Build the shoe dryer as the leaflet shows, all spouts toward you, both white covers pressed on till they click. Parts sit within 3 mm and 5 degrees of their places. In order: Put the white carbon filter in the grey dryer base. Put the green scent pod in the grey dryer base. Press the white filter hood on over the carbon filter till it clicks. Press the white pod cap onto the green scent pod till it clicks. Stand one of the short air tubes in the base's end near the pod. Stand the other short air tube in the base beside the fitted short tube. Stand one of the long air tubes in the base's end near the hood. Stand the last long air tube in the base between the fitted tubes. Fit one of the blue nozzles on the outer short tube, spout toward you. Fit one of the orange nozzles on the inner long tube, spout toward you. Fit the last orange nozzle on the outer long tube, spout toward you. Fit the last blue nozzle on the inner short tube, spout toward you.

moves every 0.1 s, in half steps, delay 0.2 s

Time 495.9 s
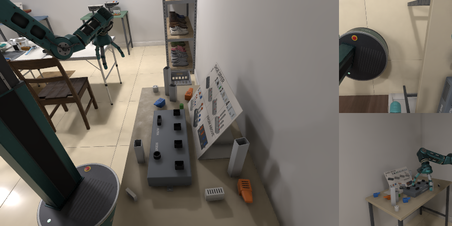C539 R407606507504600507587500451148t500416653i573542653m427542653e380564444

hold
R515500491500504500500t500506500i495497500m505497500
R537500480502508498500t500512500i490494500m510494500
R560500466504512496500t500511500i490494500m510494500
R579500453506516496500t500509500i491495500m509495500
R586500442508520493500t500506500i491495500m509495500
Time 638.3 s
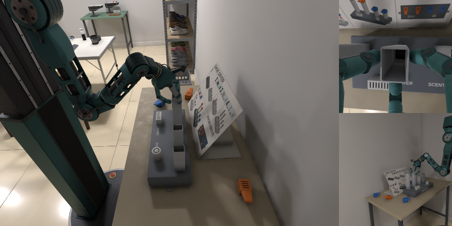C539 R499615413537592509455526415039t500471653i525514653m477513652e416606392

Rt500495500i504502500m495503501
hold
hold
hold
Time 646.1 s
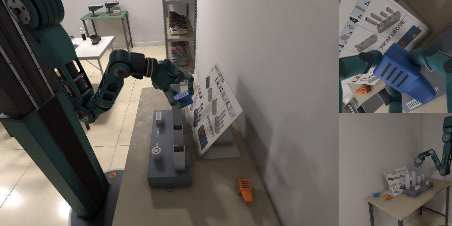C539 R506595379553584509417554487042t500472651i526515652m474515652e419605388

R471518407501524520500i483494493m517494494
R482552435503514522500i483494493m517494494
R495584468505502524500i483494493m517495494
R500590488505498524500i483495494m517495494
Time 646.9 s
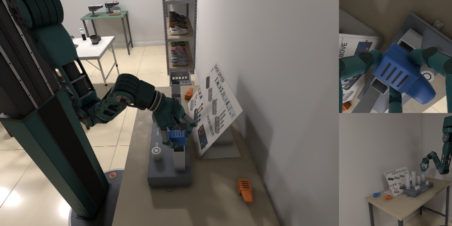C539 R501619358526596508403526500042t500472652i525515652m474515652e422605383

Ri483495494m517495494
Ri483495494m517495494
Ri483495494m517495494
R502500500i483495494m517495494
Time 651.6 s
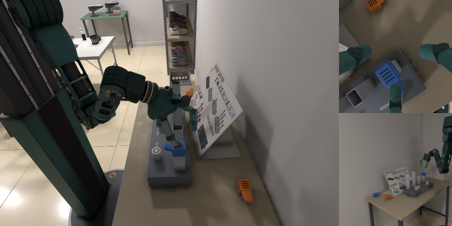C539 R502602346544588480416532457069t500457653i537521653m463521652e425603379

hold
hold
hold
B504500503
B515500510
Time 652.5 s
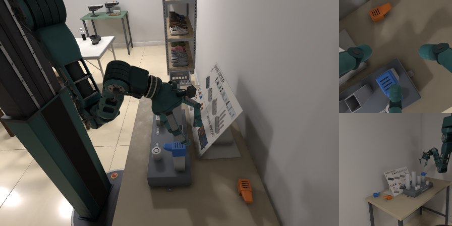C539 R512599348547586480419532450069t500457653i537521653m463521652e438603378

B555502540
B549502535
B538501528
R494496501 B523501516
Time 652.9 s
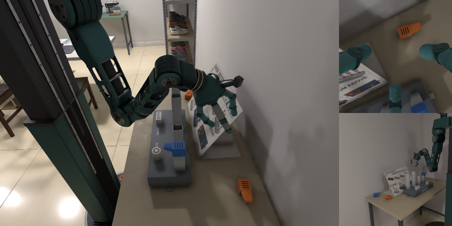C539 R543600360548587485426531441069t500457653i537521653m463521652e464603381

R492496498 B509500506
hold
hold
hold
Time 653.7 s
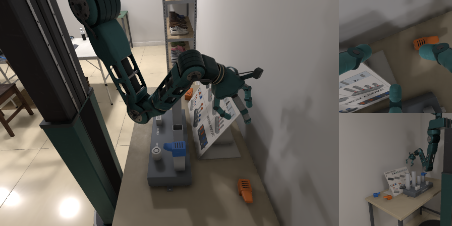C539 R552600365549586487428531438069t500457653i537521653m463521652e470603382

hold
hold
R506520485495494505500
R512542470487486509500
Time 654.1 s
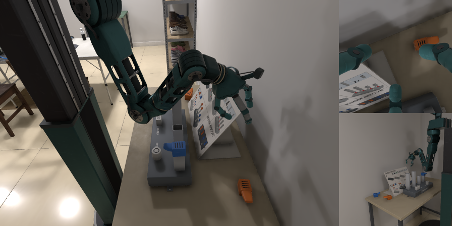C539 R551600365549586487428531438069t500457653i537521653m463521652e470603382

R516562459484478513500
R518574453481470518500
R520582453481466520500
R521588456480464522500
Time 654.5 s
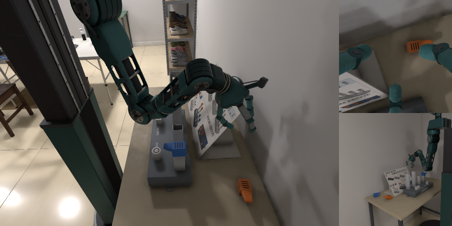C539 R554610358543589485435519426069t500457653i537521653m463521652e472602379

R517592457481462520500
R512590460484462516500
R507590463484464515500
R504588466484464515500
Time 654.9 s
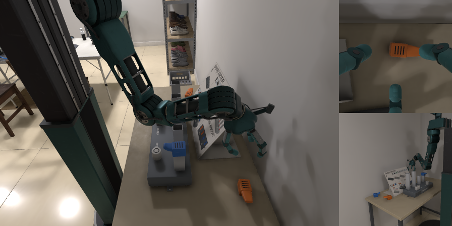C539 R558630348534592483457499410069t500457653i537521653m463521652e478599374

R504580476486468515500
R506568485488472514500
R504552493494482509500
R502536499497492505500
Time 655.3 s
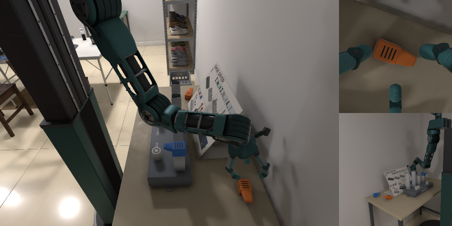C539 R559649342528594481483485403069t500457653i537521653m463521652e485595370

R500518500498496501500
hold
hold
hold
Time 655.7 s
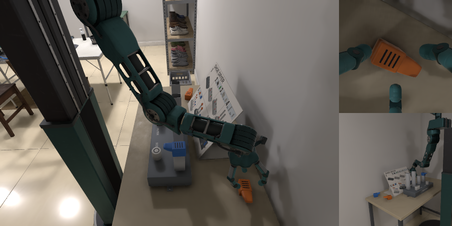C539 R559656341527594480490482402069t500457653i537521653m463521652e486595370

R500516500500502500500
R498532500502504500500
R498536501
R500536500500502500500t500503500i497498500m502499500
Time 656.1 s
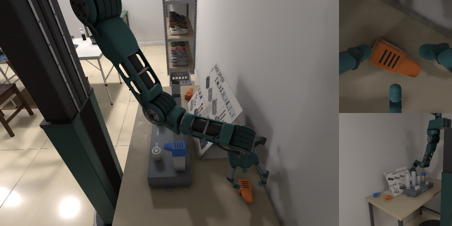C539 R559658341526594480489482402069t500457653i537521653m463521652e486594369

R500534500t500505500i495497500m504498500
R500528502t500505500
R500520502t500505500i495497500m504498500
R500512500t500505500i495497500m504498500
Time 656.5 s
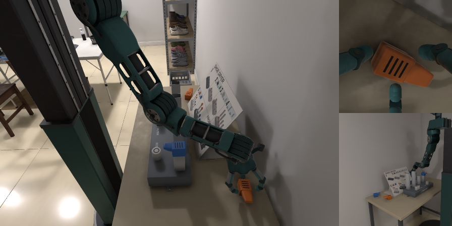C539 R559666341526594480488483402062t500460653i534520653m465520652e487594369

Rt500505500i495497500m504498500
Rt500505500i495497500m504498500
R500500500t500505500i495497500m504498500
Rt500505500i495497500m504498500
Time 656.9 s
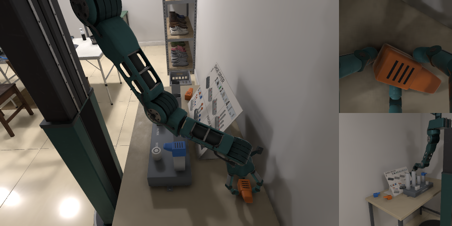C539 R559668341526594480488482402051t500466653i529517653m470517652e487593369

Rt500503499i496498498m503498499
Rt500506498i491495496m509495497
R498496500t500509496i486492493m514492494
R495476497500504498500t500510496i486492494m515492494
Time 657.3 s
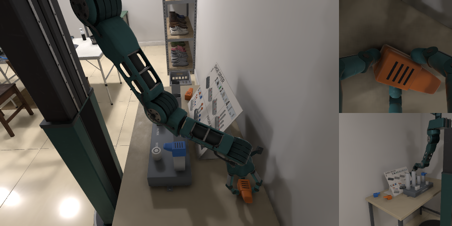C539 R559668341526594480488482402046t500470653i527515653m471517653e487593369

R486452490501510496500
R467436477504522493500
R451428465504532491500
R440426458505538489500i487493495
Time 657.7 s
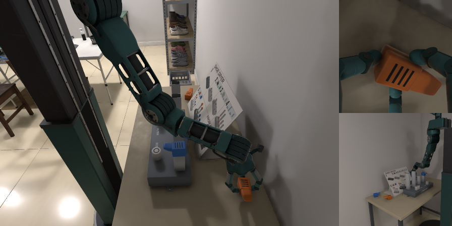C539 R557661339527594479482484403043t500471652i525514652m472516652e481597370

R436428457507540489500
R436430457507540489500
R437430455505540489500
R435430455504540491500
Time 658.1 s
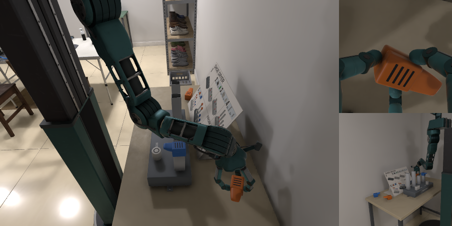C539 R544645330528593476454491412043t500472652i525514652m472516652e470601372

R435430455503540488500
R437430455503540488500
R437430455503542488500i487494495
R437430455503542488500i486494495
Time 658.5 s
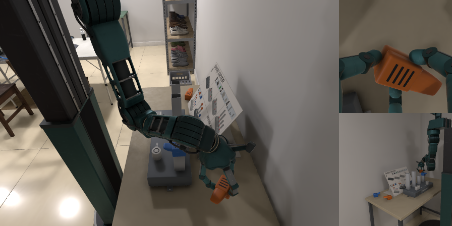C539 R529629320528591470429499429043t500472651i525514652m472516652e463603373

R437430455503540488500i486494495
R437430455503540488500i486494495
R437430455503542488500i486494495
R437430455503542488500i486494495
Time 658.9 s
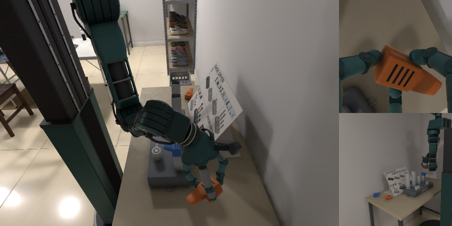C539 R515613310527589464411508455043t500472651i525514652m472516652e460602369

R440434458501538488500i486494495
R448440462501534488500i486495495m515493494
R454448468500530490500i486495495m515493494
R465460475500524494500i486495496m515493495
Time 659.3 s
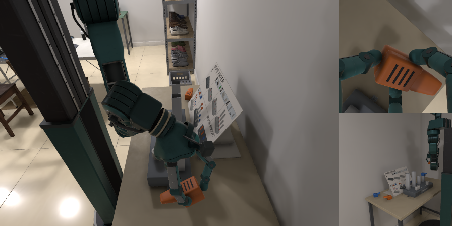C539 R502598300524588458403518484043t500472651i525514652m472516652e458600362

R478474482499516496500i486495496m515493495
R488486491i486495496m515493495
R496496499500502500500i486495495m515493495
Ri485495495m515493495
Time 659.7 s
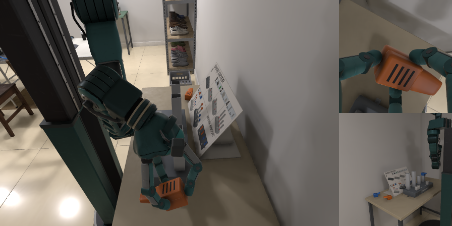C539 R495590295522587455403524499043t500472651i525515652m472516652e457599357

Ri485495495m515493495
Ri485495495m515493495
Ri485495495m515493495 B499500504
Ri485495495m515493495 B497500511
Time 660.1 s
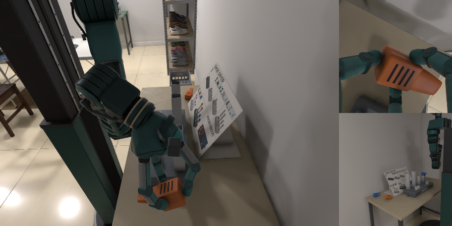C539 R495590295521587455403523499043t500472651i525515652m472516652e457599357

R500500500t500508498i485495495m515493495 B494500519
Ri485495495m515493495 B492500527
Ri485495494m515493494 B490500535
Ri485496494m515493494 B487500542
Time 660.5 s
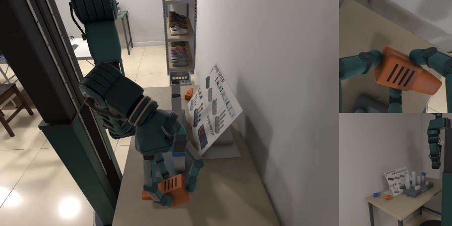C539 R498590299523587456403523494043t500472652i525515652m472516652e456599359

R502500501i485496495m515493494 B485499548
Ri485496495m515493494 B484499554
R499498502i485496495m515493494 B482499559
Ri485496495m515493494 B480499565
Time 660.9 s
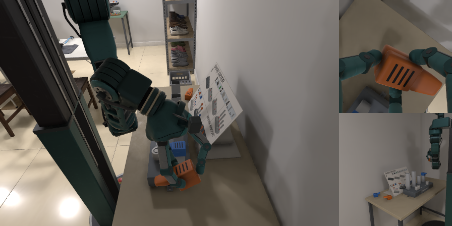C539 R504590309530587460405523480043t500472652i525514652m473516652e455599363

Ri485496495m515493494 B479499570
Ri485496495m515493494 B478498573
R500500500i485496495m515493494 B477498576
Ri485496495m516493494 B476498578
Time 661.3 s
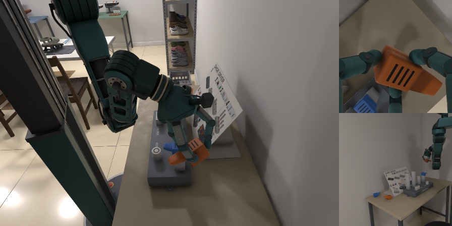C539 R511590326537587467411523460042t500472652i525514652m473516652e451599368

Ri485496495m516493494 B476498579
Ri485496495m516493494 B476498581
Rt500507497i485496495m516493494 B476498581
Ri485496495m516493494 B475498581
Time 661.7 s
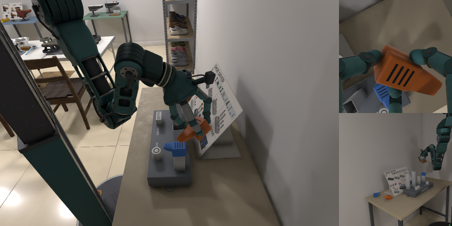C539 R514590347544587477424523440042t500472652i525514652m473516652e446599373

Ri485496495m516493494 B476498579
Ri485496495m516493494 B477498577
Ri485496495m516493494 B477498575
Ri485496495m516493494 B478498572
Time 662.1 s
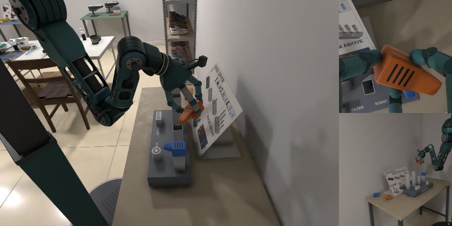C539 R512590368549587489441523423043t500472652i525514652m473516652e440599376

Ri485497495m516493494 B480498566
Ri485497495m516493494 B482498561
Ri485497495m516493494 B483498556
Ri485497495m516493494 B485499550
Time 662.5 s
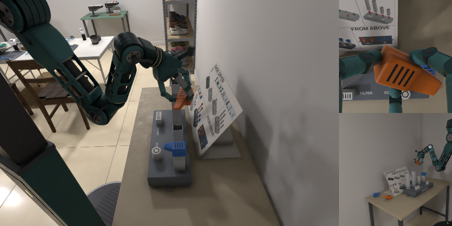C539 R506590385550587499458523412043t500472652i525514652m473516652e433599378

Ri485497495m516493494 B486499544
R500500498i485497495m516493494 B488499538
Ri485497495m516493494 B491499531
Rt500507498i485497495m516493494 B494499523
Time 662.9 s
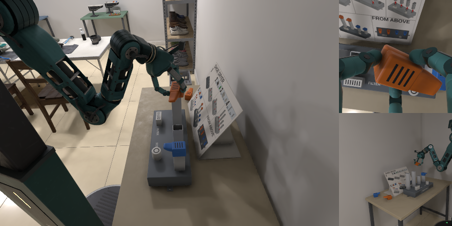C539 R500590395549587506471523407043t500472652i525514652m473516652e429599378

R502500502i485497495m516493494 B496499516
Ri485497495m517493494 B498499509
R502500500i485497495m516494493 B503499507
Ri485497495m516494493 B515499512
